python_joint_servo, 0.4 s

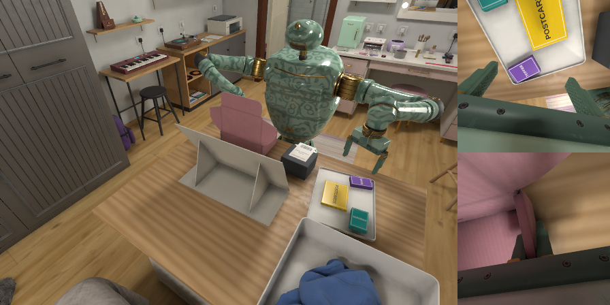R joints 126 52 -124 136 -144 79 -111, 478 -211 21, 43 0 -90, 1 -100 0, 9. L joints 116 75 -86 109 142 -126 57, 474 396 137, 3 -1 -100, -39 -92 0, 110. Torso joints 196. Base. Camera 1296 396 727, -63 -46 -62, -57 82 -2
right.servo_j([2.194, 0.905, -2.167, 2.375, -2.517, 1.380, -1.937])
right.gripper.move(0.009)
left.servo_j([2.020, 1.300, -1.497, 1.897, 2.472, -2.206, 0.993])
left.gripper.move(0.110)
torso.move(0.196)
base.move(0.000, 0.000, 0.000)

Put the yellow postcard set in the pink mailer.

right.servo_j([2.178, 0.903, -2.175, 2.377, -2.551, 1.376, -1.915])
right.gripper.move(0.008)
left.servo_j([2.010, 1.317, -1.493, 1.792, 2.498, -2.276, 0.877])
